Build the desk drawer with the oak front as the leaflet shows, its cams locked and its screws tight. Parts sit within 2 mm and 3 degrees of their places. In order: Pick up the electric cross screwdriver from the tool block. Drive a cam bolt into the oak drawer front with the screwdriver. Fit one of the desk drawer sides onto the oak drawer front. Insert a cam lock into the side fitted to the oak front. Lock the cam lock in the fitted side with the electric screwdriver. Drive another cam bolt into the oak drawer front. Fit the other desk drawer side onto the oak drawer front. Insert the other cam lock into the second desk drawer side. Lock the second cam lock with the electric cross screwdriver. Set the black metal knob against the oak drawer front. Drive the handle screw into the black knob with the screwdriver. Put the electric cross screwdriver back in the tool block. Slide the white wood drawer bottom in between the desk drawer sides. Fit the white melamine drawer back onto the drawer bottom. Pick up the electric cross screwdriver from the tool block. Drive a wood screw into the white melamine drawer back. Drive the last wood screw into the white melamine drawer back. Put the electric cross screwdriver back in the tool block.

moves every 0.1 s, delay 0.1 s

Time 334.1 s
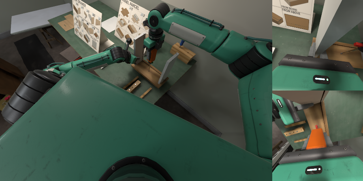C565 R522605360500600500577500564042e595555302 L503631382555564553570498429015e385606325 E528565

hold
hold
hold
hold
hold
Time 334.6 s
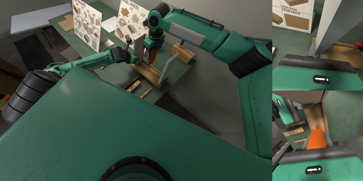C565 R522605360500600500576500564042e595555302 L503631382555565553570498429015e385606325 E528565

hold
hold
hold
hold
hold
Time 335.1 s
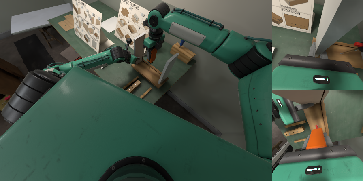C565 R522605360500600500577500564042e595555302 L503631382555565553570498429015e385606325 E528565

hold
hold
hold
hold
hold
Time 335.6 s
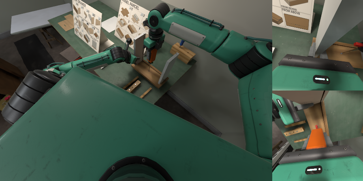C565 R522605360500600500577500564042e595555302 L503631382555564553570498429015e385606325 E528565

hold
hold
hold
hold
hold
